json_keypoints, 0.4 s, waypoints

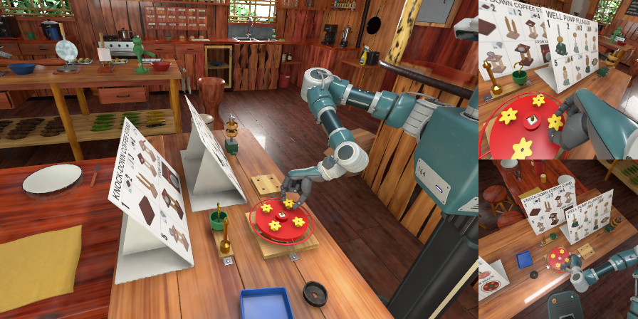R 448 -25 85, 28 30 -91, 76 -65 2, 16, tips 15 25 124, 15 66 126, 7 45 63, -10 43 56, -22 42 51. Base. Camera 587 576 593, 3 -85 -52, -100 -6 4
{"arm": {"points": [414.8, -61.5, 193.9, 434.8, -13.6, 84.2, 461.9, -36.8, 84.9], "thumb": [15.1, 24.7, 124.0], "index": [15.2, 66.0, 125.7], "middle": [6.7, 44.9, 62.7], "ring": [-10.0, 43.0, 55.8], "little": [-21.8, 41.5, 51.1]}, "base": [0.0, 0.0, 0.000]}

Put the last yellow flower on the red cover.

{"arm": {"points": [414.5, -61.9, 188.5, 440.1, -18.8, 79.0, 455.9, -32.2, 79.4], "thumb": [16.1, 36.8, 121.2], "index": [17.0, 53.5, 122.6], "middle": [6.7, 44.4, 63.0], "ring": [-10.1, 43.3, 55.6], "little": [-21.3, 41.0, 51.5]}}
